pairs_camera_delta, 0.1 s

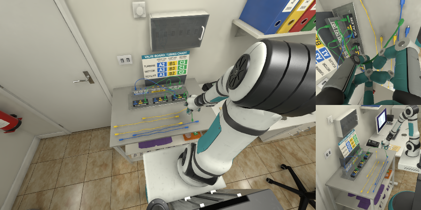R 212 -1 822, -19 13 97, -78 58 -22, 8, tips 0 -8 146, 26 -8 108, 16 21 108, 0 2 141, 20 7 93. Base. Camera 1732, 0 -59 -81

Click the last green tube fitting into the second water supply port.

position x=-44 y=+1 z=+21 rotation rx=-2.0 ry=-2.2 rz=+0.4 grip=-1 thumb thumb_x=+0 thumb_y=+4 thumb_z=-2 index index_x=+0 index_y=+0 index_z=+0 middle middle_x=+0 middle_y=+0 middle_z=+0 ring ring_x=+2 ring_y=-6 ring_z=-4 little little_x=+0 little_y=+0 little_z=+1 | base forward=+0 left=+0 turn_left=+0.0
